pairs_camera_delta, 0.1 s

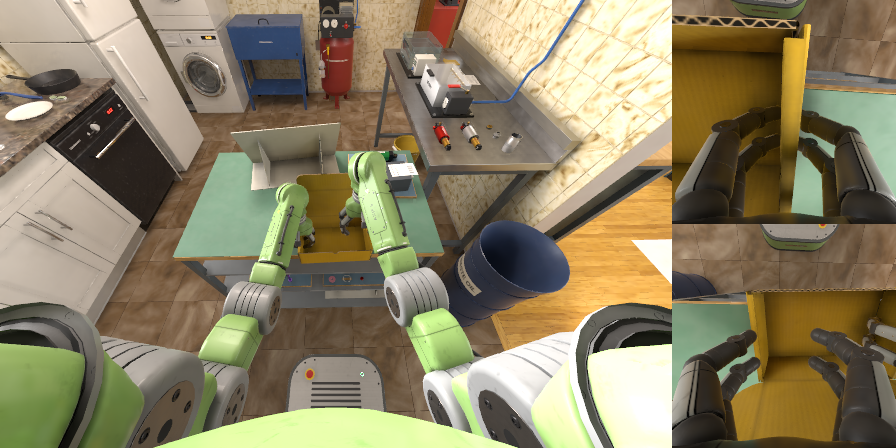R 74 11 755, -1 58 81, -100 5 -4, 60, tips 18 -38 147, 18 38 146, -18 37 146, -18 -38 146. L -127 70 848, 0 58 81, -100 5 -4, 3, tips 18 11 144, 18 -8 143, -18 -8 143, -18 11 143. Base. Head 0 54. Camera 1558, 0 -58 -81

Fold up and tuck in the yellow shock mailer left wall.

R: position x=+31 y=+9 z=-18 rotation rx=-0.6 ry=+2.5 rz=+2.6 grip=+1 thumb thumb_x=+0 thumb_y=+0 thumb_z=+0 index index_x=+0 index_y=+0 index_z=+0 middle middle_x=+0 middle_y=+0 middle_z=+0 ring ring_x=+0 ring_y=+0 ring_z=+0 | L: position x=+3 y=+4 z=-2 rotation rx=-0.1 ry=+2.0 rz=+2.2 grip=-3 thumb thumb_x=+0 thumb_y=-16 thumb_z=-8 index index_x=+0 index_y=+22 index_z=-12 middle middle_x=+0 middle_y=+22 middle_z=-13 ring ring_x=+0 ring_y=-25 ring_z=-14 | base forward=+0 left=+0 turn_left=+0.0
